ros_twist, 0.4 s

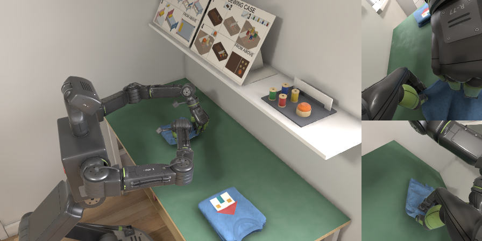R 459 174 57, 3 17 -99, 14 97 17, 4, tips 14 34 125, 21 51 126, 4 53 125, -12 50 122, -28 49 110. L 580 191 57, -6 15 -99, -38 91 17, 2, tips 15 -34 124, 22 -51 126, 1 -50 127, -12 -47 122, -28 -49 109. Base. Camera 74 -1245 1239, 23 78 -59, 95 -32 -6

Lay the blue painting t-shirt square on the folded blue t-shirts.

right_twist: {linear: {x: -0.007, y: 0.017, z: 0.072}, angular: {x: -0.11, y: 0.02, z: -0.02}}
right_gripper: {position: 0.000}
right_thumb: {thumb_x: 0.000, thumb_y: 0.000, thumb_z: 0.000}
right_index: {index_x: 0.000, index_y: 0.000, index_z: 0.000}
right_middle: {middle_x: 0.000, middle_y: 0.000, middle_z: 0.000}
right_ring: {ring_x: 0.000, ring_y: 0.000, ring_z: 0.000}
right_little: {little_x: 0.000, little_y: 0.000, little_z: 0.000}
left_twist: {linear: {x: 0.002, y: 0.019, z: 0.072}, angular: {x: -0.11, y: -0.04, z: 0.00}}
left_gripper: {position: 0.000}
left_thumb: {thumb_x: 0.000, thumb_y: 0.000, thumb_z: 0.000}
left_index: {index_x: 0.000, index_y: 0.001, index_z: -0.003}
left_middle: {middle_x: 0.000, middle_y: 0.000, middle_z: 0.000}
left_ring: {ring_x: 0.000, ring_y: 0.000, ring_z: 0.000}
left_little: {little_x: 0.000, little_y: 0.000, little_z: 0.000}
cmd_vel: {linear: {x: 0.000, y: 0.000}, angular: {z: 0.000}}
